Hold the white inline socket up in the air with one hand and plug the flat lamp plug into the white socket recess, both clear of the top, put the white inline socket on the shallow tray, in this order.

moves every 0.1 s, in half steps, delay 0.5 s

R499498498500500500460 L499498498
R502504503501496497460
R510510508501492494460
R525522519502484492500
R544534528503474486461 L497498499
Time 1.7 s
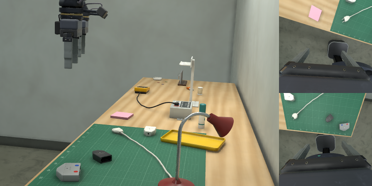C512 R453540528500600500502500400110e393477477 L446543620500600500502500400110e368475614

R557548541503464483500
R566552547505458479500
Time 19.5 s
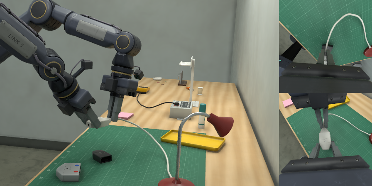C512 R471580518544577546572500431039e398486451 L483581531483597481574500433007e424505575

hold
L501500504
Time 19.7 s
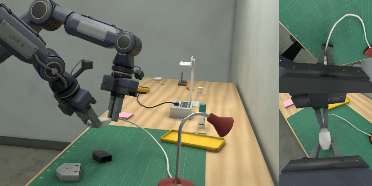C512 R471580518544577546572500431039e398486451 L483581531483597481574500433007e424505575

R496498501500500500500
hold
R496498501 L501498504502500499540
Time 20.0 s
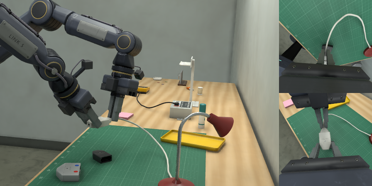C512 R471580518544577546572500431039e398486451 L484581532483597481574500433007e425505575

L501500504502500499540
L499500503500500500540
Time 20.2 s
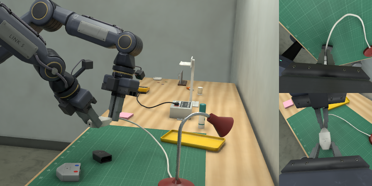C512 R471580518544577546572500431039e398486451 L484581532482596480574500433007e425506575

L499500503500498500540
L499498503502498499540
L498498501502500499534
hold
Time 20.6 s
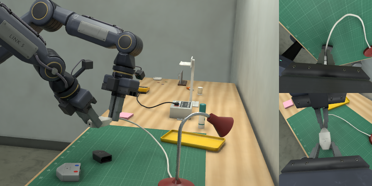C512 R471580518544577546572500430039e398486452 L484581532482597481574500432007e425506575

hold
hold
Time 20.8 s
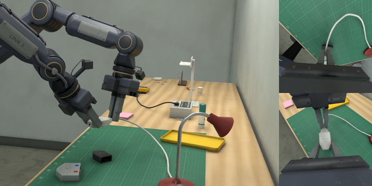C512 R471580518544577546572500431039e398486451 L484581532482596480574500433018e425506575

hold
hold
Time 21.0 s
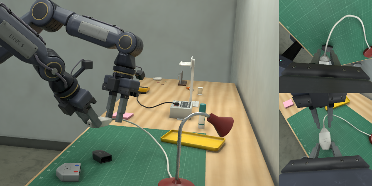C512 R471580518544577546572500431039e398486451 L484581532482597481574500433046e425506575

hold
L494498499495500503500
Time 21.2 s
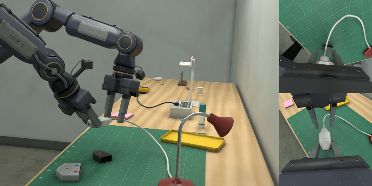C512 R471580518544577546572500431039e398486451 L484581532482597481574500433052e425506575

L491498494490500507500
L485498489483500514500
L480496482476502521500
L478498482474502525500
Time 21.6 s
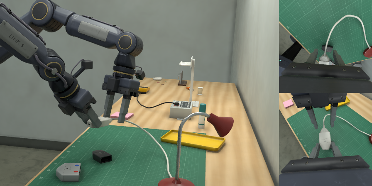C512 R471580518544577546572500431039e398486451 L484581532482597481574500433052e425506575

L476498480472502527500
L476494480472502527500
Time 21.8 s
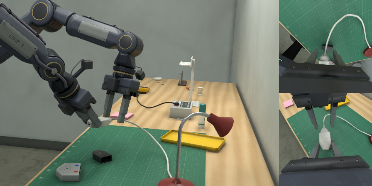C512 R471580518544577546572500431039e398486451 L483581531480596478574500433052e425506576

L479494483473502524500
L484496487479502519500
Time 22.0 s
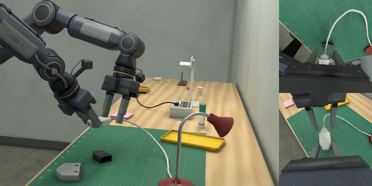C512 R471580518544577546572500431039e398486451 L482581530474592471574500432052e427509577

L489496491486500512500
L494498495493500507500
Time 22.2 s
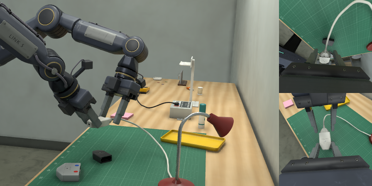C512 R471580518544577546572500431039e398486451 L480581527465586463573500432052e430513579

hold
hold
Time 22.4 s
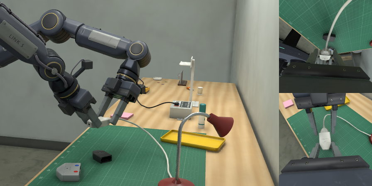C512 R471580518544577546572500431039e398486451 L478581525457578455573500431052e432517581

hold
L497498502501500497460
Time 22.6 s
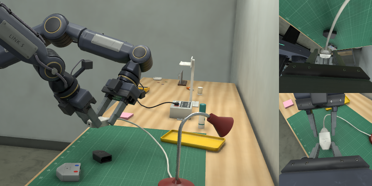C512 R471580518544577546572500431039e398486451 L477580524453574451572500431052e433519582

L497498502501500497460
L496498501500500500460
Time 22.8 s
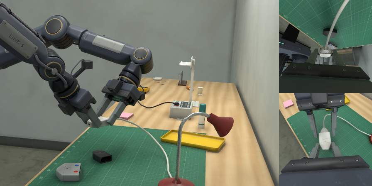C512 R471580518544577546572500431039e398486451 L476580524452572450572500431052e433520582

L497500499
L498500501500500500460
L498498501500500500490
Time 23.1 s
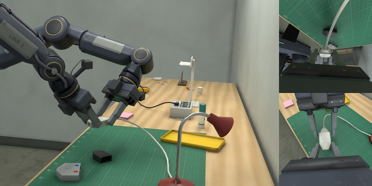C512 R471580518544577546572500431039e398486451 L476580524452572450572500431052e433520582

L498498501500500500490
L498498501500500500490
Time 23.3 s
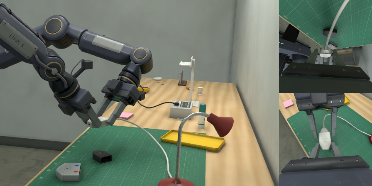C512 R471580518544577546572500431039e398486451 L476580524453573450572500431052e433519582

hold
hold
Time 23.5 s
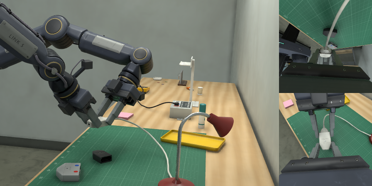C512 R471580518544577546572500431039e398486451 L476580524452572450572500431040e433520582

hold
hold
R497498499500500500517
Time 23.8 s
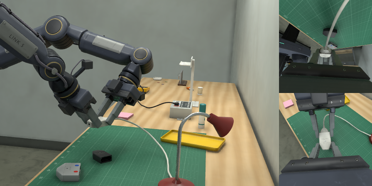C512 R471580518544577546572500431039e398486451 L476580524452573450572500431039e433520582

hold
hold
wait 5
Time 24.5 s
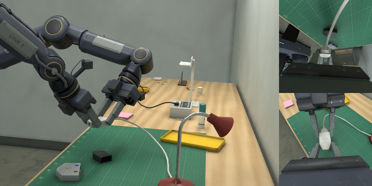C512 R471580518544577546572501431040e398486451 L476580524452572450572500431039e433520582

R493494497 L503498508
R490488492 L509500516
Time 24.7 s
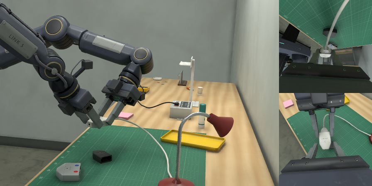C512 R471580518544577546572501431056e398486451 L476580524452573450572500431039e433520582

R480480482 L512498535501506497500
R473472475 L509498555499516496500
R464466466 L493494575499530491500
R458462461 L476494592501544487500
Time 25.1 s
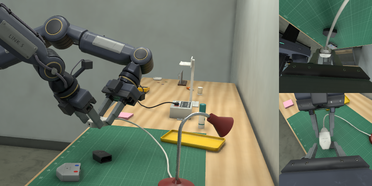C512 R471580518544577546572501431056e397486451 L477580524452573450572500431039e433520582

R449464455 L464492603503556483500
R444470454 L462494607503566483500
